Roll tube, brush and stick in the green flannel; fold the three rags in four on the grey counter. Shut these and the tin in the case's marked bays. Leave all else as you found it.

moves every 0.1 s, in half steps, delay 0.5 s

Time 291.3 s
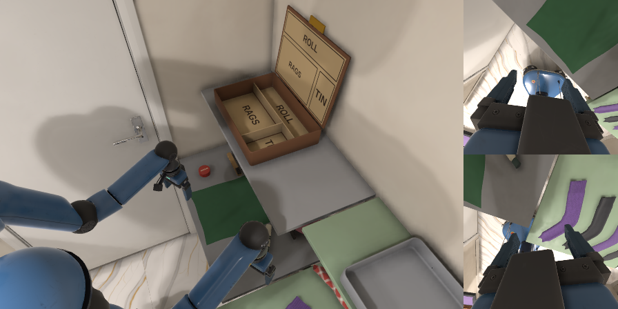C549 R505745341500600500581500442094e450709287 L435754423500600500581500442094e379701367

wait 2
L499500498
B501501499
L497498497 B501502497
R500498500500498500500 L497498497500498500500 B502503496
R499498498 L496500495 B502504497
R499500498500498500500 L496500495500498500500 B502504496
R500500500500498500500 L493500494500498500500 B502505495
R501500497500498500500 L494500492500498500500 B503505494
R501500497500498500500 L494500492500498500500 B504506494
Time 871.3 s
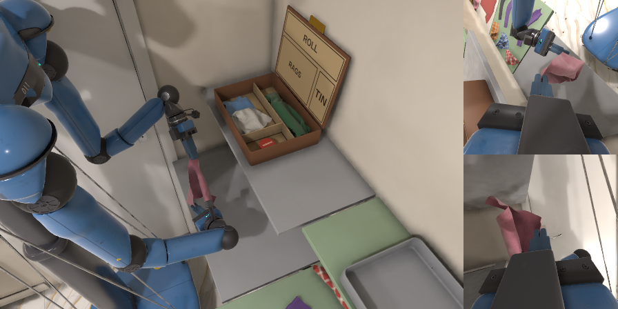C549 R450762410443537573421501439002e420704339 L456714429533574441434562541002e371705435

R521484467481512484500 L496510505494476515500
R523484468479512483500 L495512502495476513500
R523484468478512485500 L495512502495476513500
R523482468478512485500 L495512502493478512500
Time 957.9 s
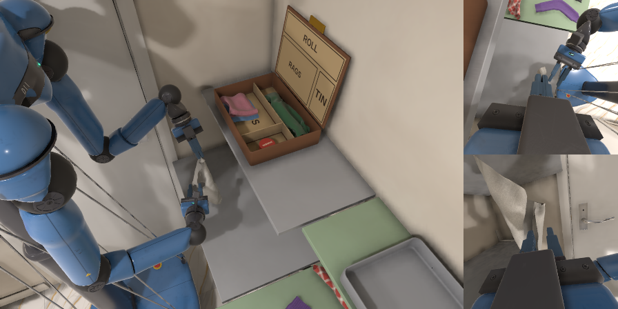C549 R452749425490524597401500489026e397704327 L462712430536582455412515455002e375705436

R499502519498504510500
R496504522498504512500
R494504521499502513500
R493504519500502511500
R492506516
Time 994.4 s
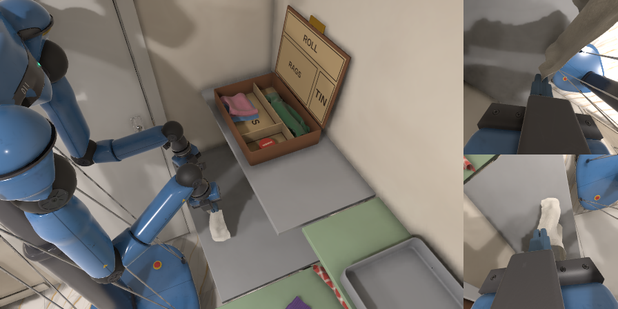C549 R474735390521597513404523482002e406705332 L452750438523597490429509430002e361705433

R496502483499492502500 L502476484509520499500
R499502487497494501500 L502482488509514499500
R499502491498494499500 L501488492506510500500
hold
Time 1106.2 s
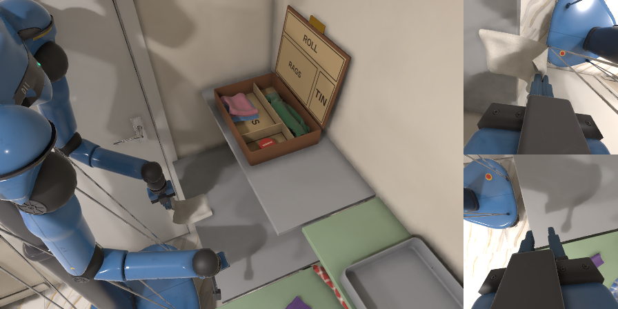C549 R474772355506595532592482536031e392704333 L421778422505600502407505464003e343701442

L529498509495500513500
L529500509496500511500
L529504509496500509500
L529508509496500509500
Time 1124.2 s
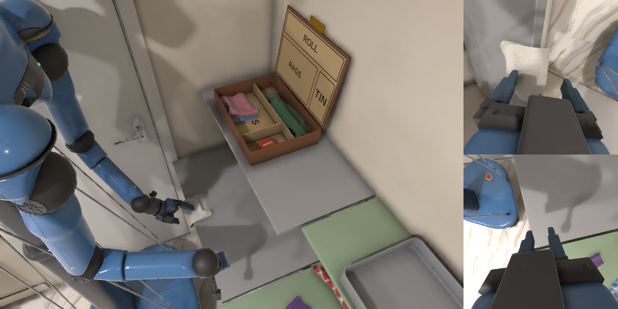C549 R474772355506595532592482536031e392704333 L434803426559577522427563473090e352703446

L517498507
L517498507
L513500505
L511500504
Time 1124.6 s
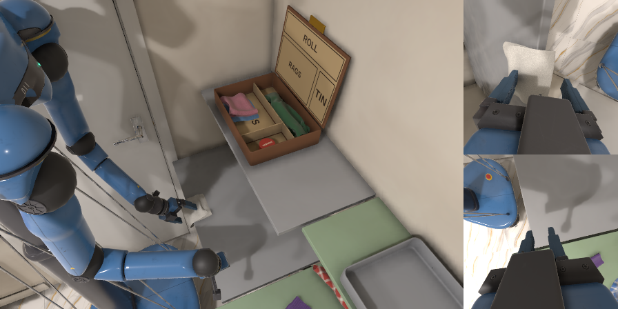C549 R474772355506595532592482536031e392704333 L437803427559578522428563473090e353703444

L507500503500500500494
L504498501
L500496500501500498486
L494494498
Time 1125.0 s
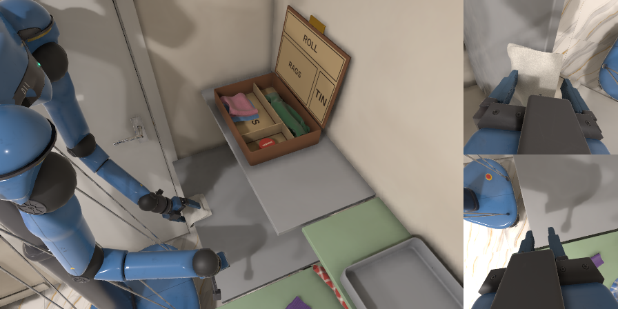C549 R474772355506595532592482536031e392704333 L441803428559578522428563472090e354703442

L491492496500500500489
L489490496
L489488496501500498490
L489490496
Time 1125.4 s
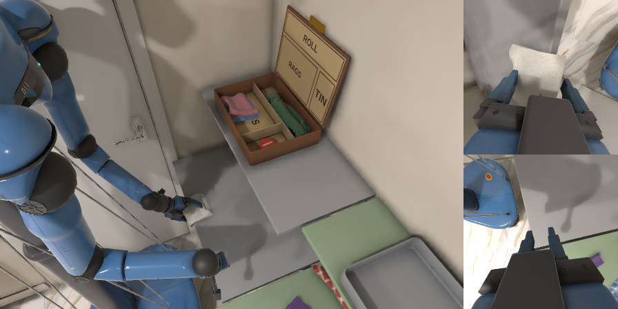C549 R474772355506595532592482536031e392704333 L443803429559578522428563472090e355704441

L489490496501500498483
L489490496501500496500
L491492496502500494482
L493494497502500494500
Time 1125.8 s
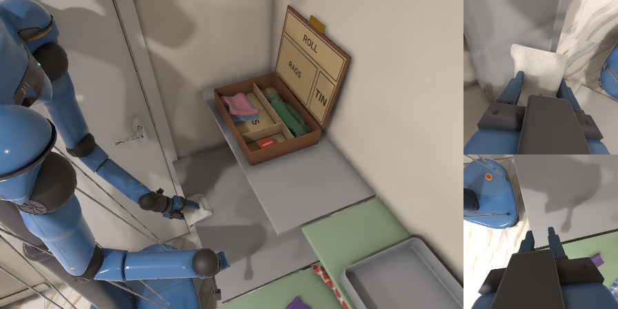C549 R474772355506595532592482536031e392704333 L441802428560577522428564473068e353703443

L493492497501500496491
L494492498501500496500
hold
L500498500
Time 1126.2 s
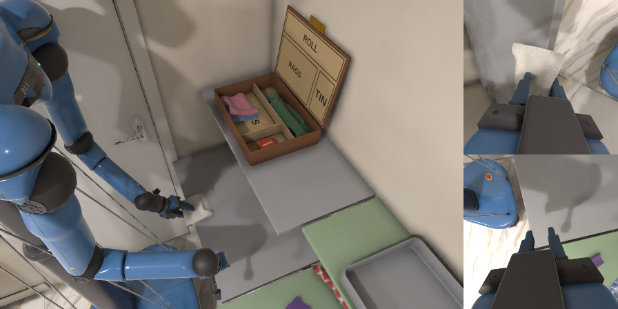C549 R474772355506595532592482536031e392704333 L439799427561576523429565473041e351703445

hold
hold
hold
hold
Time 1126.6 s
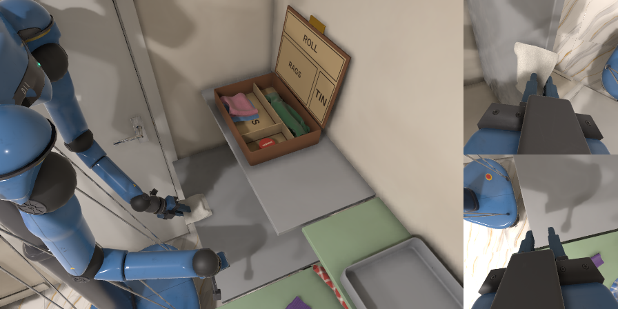C549 R474772355506595532592482536031e392704333 L437798426564573524432568474018e351702447

L500500500500500500491
L500500500500500500491
L500500500500500500491
L500500500500500500492
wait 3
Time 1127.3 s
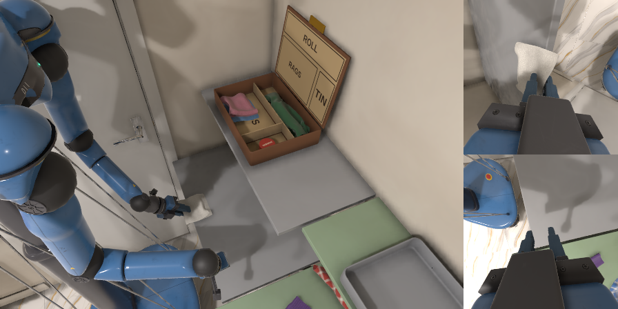C549 R474772355506595532592482536031e392704333 L437798426564573524432568474018e350702448

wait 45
L498498499500500500497
hold
L500500500
hold
hold
hold
hold
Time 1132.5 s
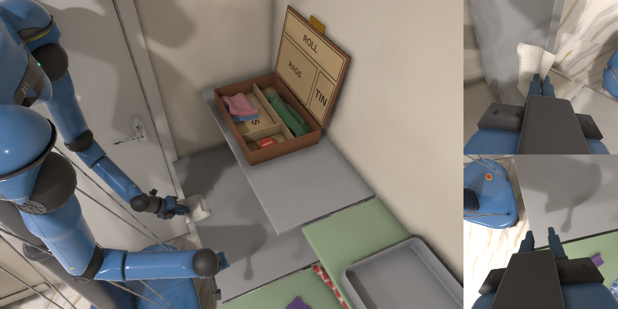C549 R474772355506595532592482536031e392704333 L437798426564573524432568474008e350702448

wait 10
L506484502499500502500
L513468505500498506500
L522454509498498510500
L528444511496500511500
L530440512495500513500
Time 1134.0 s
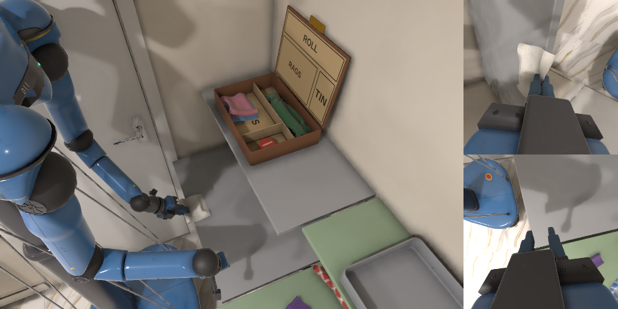C549 R474772355506595532592482536031e392704333 L437798426564573524432568474006e350702448

L535440509495500513500
L538440508495500513500
L538440508497500514500
L534440507497500514500
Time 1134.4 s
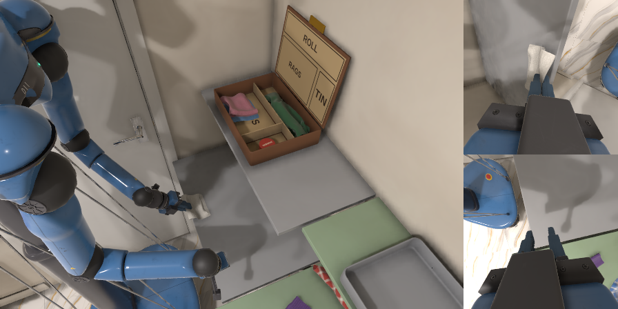C549 R474772355506595532592482536031e392704333 L441790428560577523428564472006e347702447

L530438505496500511500
L526438504497500507500
L525436501
L525434501500502500500
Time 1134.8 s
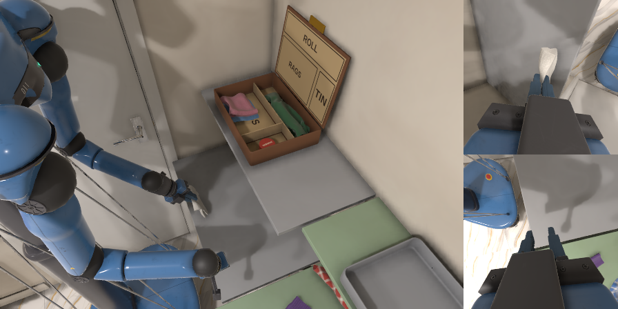C549 R474772355506595532592482536031e392704333 L448776430552583520422555470006e345702442

L523432502501502498500
L523432501501502496500
L523432501502502494500
L522430500502502494500
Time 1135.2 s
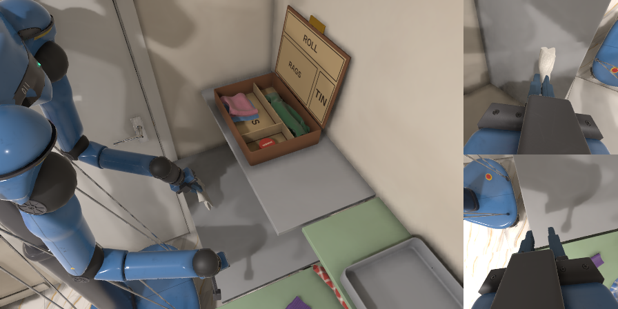C549 R474772355506595532592482536031e392704333 L455763431545587518418549469006e350703439

L520428497501502496500
L517428496501502496500
L517430496501502496500
L513436494501502496500
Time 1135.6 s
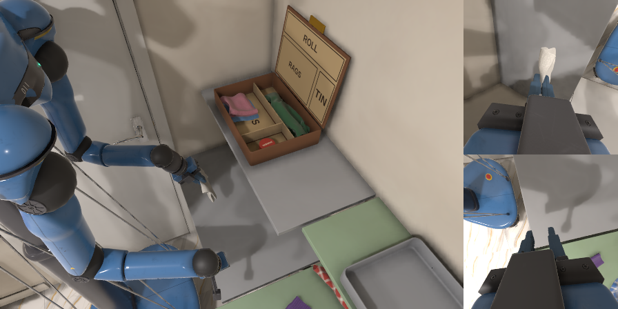C549 R474772355506595532592482536031e392704333 L460748431547586517419550470006e354704438

L510444495501502496500
L506458496
L503470497501502498500
L503484499
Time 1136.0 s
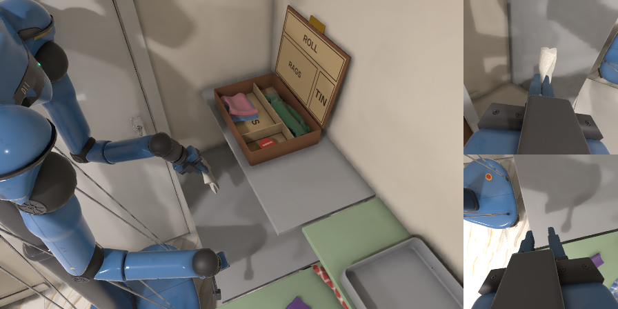C549 R474772355506595532592482536031e392704333 L464732431551584518420554472006e358704437

hold
hold
hold
hold
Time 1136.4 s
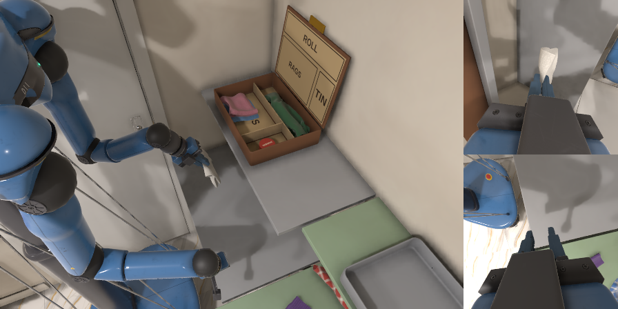C549 R474772355506595532592482536031e392704333 L466721430553583518421555474006e363705436

hold
hold
L502484494501500498500
L506466490502502494500
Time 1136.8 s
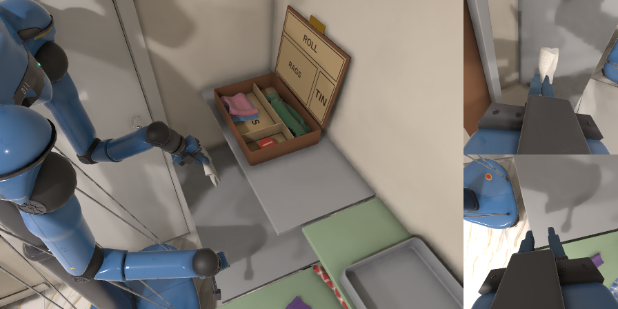C549 R474772355506595532592482536031e392704333 L466720430553583517421556474006e364705435

L510450487503504493500
L510440485504506491500
L512436485502506488500
L513436488502504490500
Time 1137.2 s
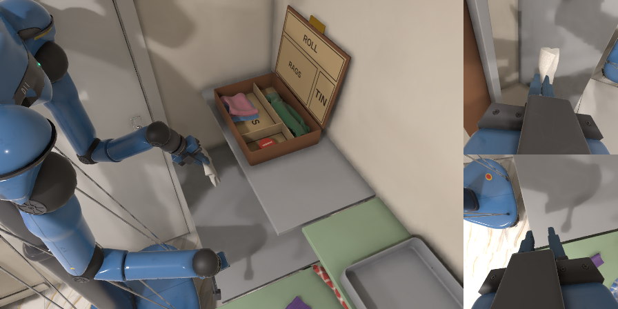C549 R474772355506595532592482536031e392704333 L466719429553583517421556474006e364705435

L514436492504506491500
L513438494504506489500
L512440496502506488500
L514440497502506490500
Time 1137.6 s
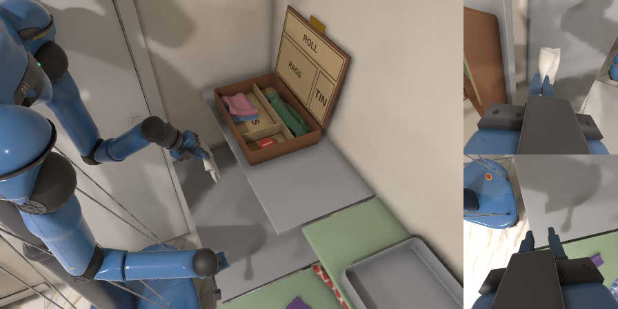C549 R474772355506595532592482536031e392704333 L468708426559579517424562478006e368705435

L514440501502504490500
L514442503504504491500
L516442504504504491500
L517438507502502490500
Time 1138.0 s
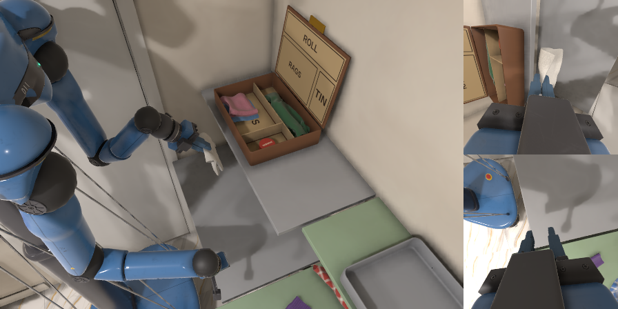C549 R474772355506595532592482536031e392704333 L471694425566573517429568483006e375705433

L518436514501500492500
L521436519503498493500
L525438523503498493500
L528444526501498492500
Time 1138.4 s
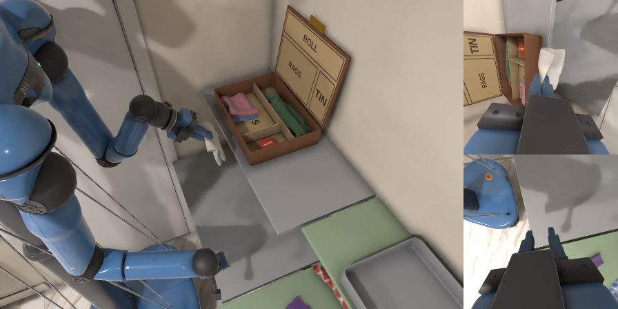C549 R474772355506595532592482536031e392704333 L474681425572568515433573487006e383704430

L529456531501498492500
L528468532502498494500
L531480536
L533488541500496500500
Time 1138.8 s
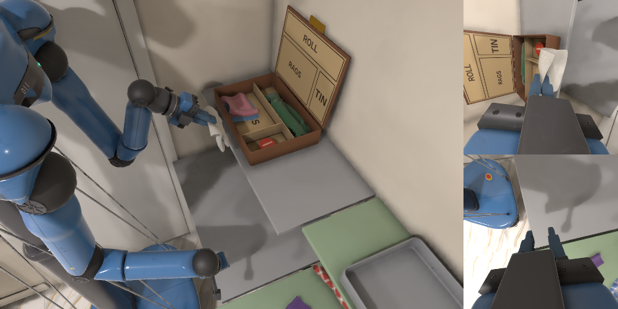C549 R474772355506595532592482536031e392704333 L478667428576563516438578487006e395701428

L535494548499494502500
L536494551499494502500
L537496553499494502500
L540496552499496502500
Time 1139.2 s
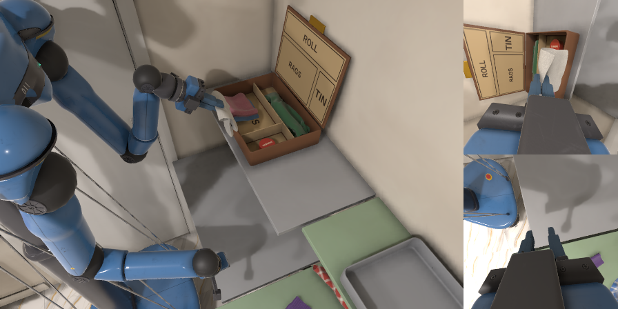C549 R474772355506595532592482536031e392704333 L485658435578560518442580487006e406697428

L539502549498496506500
L535506543497494507500
L531514536498494510500
L528522528498496510500
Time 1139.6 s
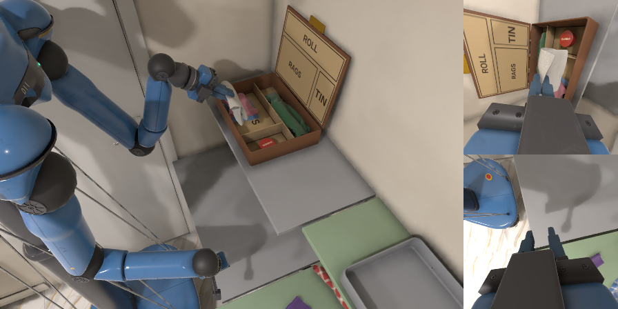C549 R474772355506595532592482536031e392704333 L493657445577561521441579485006e413694433

L521520519497498507500
L514514514498498506500
L505506508
hold
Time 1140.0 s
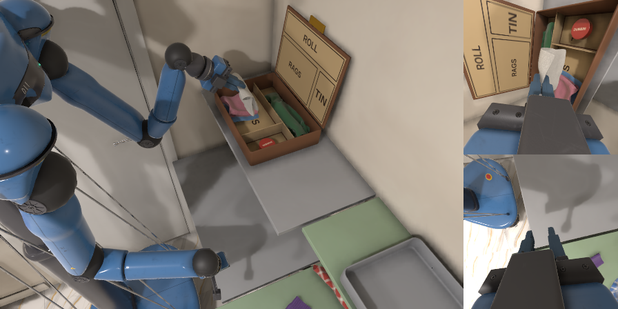C549 R474772355506595532592482536031e392704333 L501658456573565522438576481006e419690439

hold
hold
L501500498
hold
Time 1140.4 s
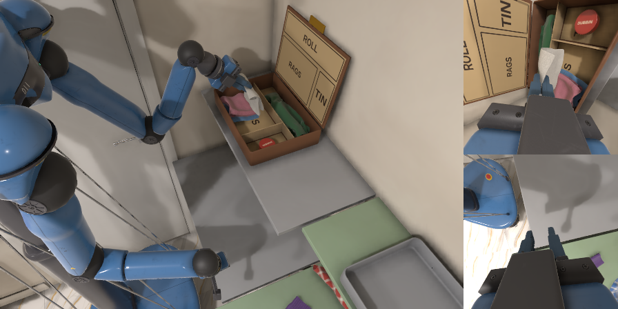C549 R474772355506595532592482536031e392704333 L506662460568570523434572479006e422688441

hold
L503506503499500502500
L507514505498500506500
L510520506497500507500
L513526510496500509500
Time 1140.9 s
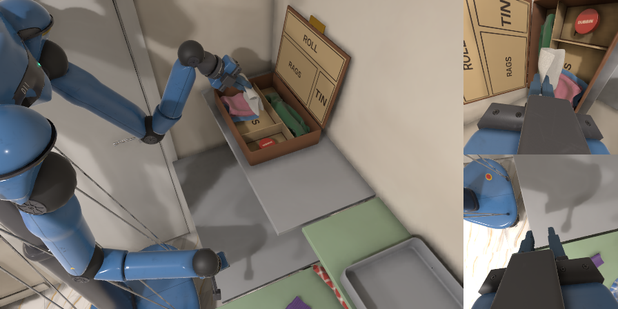C549 R474772355506595532592482536031e392704333 L506662460568569523434572479006e422688441

L517528511496500511500
L518528509496500511500
L517528507496500511500
L517528507498500510500
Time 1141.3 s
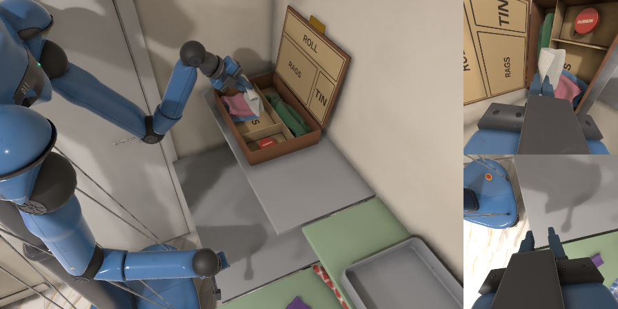C549 R474772355506595532592482536031e392704333 L507664460567571522432570478006e422688441

L517528507498500510500
L517526507496500511500
L519526507496500509500
L521526508497500507500
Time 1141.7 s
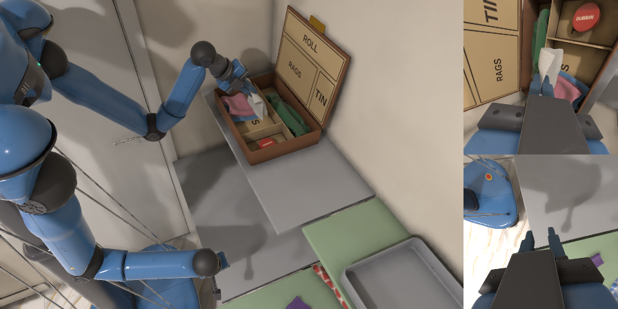C549 R474772355506595532592482536031e392704333 L510670463561577520427564476006e424686443

L519526507497500507500
L515526506497500507500
L507526505497500507500
L499522502499500508500
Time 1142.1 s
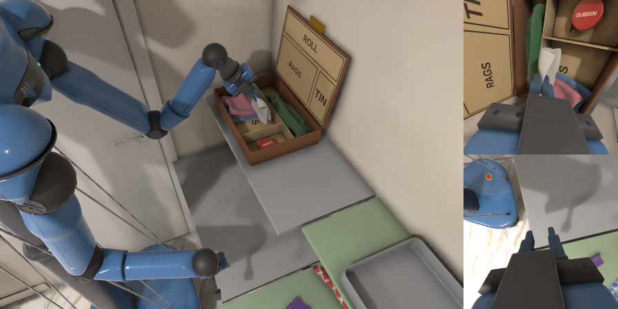C549 R474772355506595532592482536031e392704333 L514676464554582518422557474006e426684444

L494518498500500506500
L495514496499500504500
L496508499
hold
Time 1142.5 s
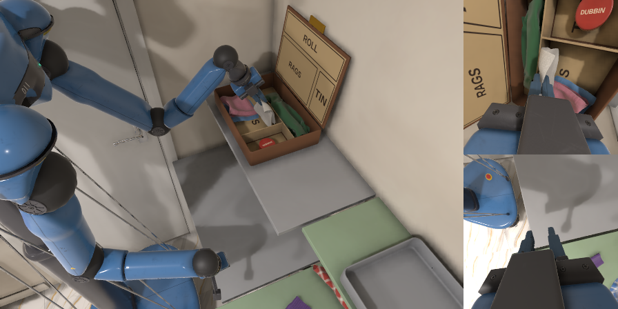C549 R474772355506595532592482536031e392704333 L518682466549586516419552473006e428682445

hold
hold
L500492500
L502484501501500498500
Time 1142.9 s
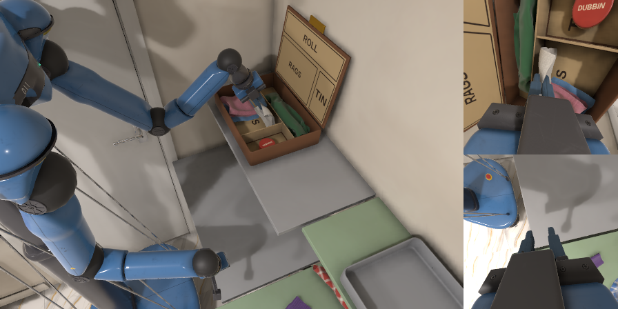C549 R474772355506595532592482536031e392704333 L518687465545588515416547473006e428682445

L504478501
L506478502501500498500
L509482504501500496500
L515488506
L517494507500500500500
